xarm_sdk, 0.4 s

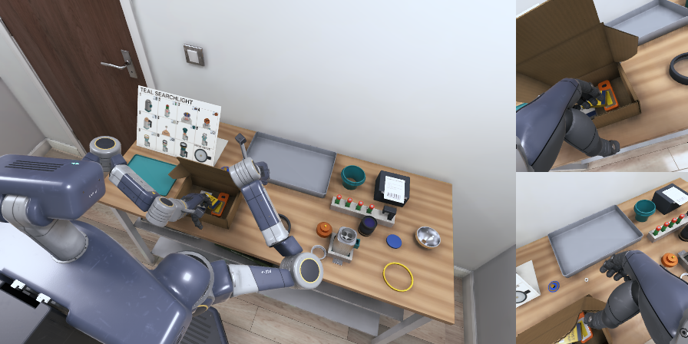R 535 -148 250, 19 58 -79, 72 -63 -29, 74, tips 15 3 124, 21 91 125, 4 92 125, -13 92 121, -28 94 108. L 385 -48 122, 6 -25 -97, -99 -17 -2, 73, tips 15 -3 124, 21 -91 125, 4 -91 126, -12 -91 121, -27 -91 109. Base. Camera -62 -433 1123, 56 23 -80, 40 -92 1
right.set_servo_cartesian([534.8, -148.4, 249.9, -159.9, -32.8, 37.5])
right.set_gripper_position(654)
right.move_thumb(15.2, 2.5, 124.2)
right.move_index(21.0, 91.4, 125.4)
right.move_middle(3.9, 91.5, 125.2)
right.move_ring(-12.5, 91.7, 121.3)
right.move_little(-27.8, 93.5, 107.7)
left.set_servo_cartesian([385.5, -47.7, 121.7, -179.1, -15.0, -80.4])
left.set_gripper_position(648)
left.move_thumb(15.1, -2.8, 124.3)
left.move_index(21.0, -90.7, 125.4)
left.move_middle(3.8, -91.3, 125.6)
left.move_ring(-12.4, -91.0, 121.3)
left.move_little(-26.7, -90.6, 108.6)
base.move(0.0, 0.0, 0.0)

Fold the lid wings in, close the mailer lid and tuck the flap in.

right.set_servo_cartesian([522.0, -148.0, 249.9, -161.3, -34.3, 34.2])
right.set_gripper_position(656)
right.move_thumb(15.3, 2.2, 124.2)
right.move_index(21.0, 91.6, 125.4)
right.move_middle(3.9, 91.6, 125.2)
right.move_ring(-12.6, 91.5, 121.3)
right.move_little(-28.1, 93.7, 108.1)
left.set_servo_cartesian([367.0, 2.8, 146.3, -190.2, -20.8, -64.9])
left.set_gripper_position(652)
left.move_thumb(15.1, -2.1, 124.3)
left.move_index(21.1, -90.6, 125.4)
left.move_middle(3.8, -91.8, 125.6)
left.move_ring(-12.4, -91.8, 121.1)
left.move_little(-27.2, -92.7, 108.1)
base.move(0.0, 0.1, 0.0)
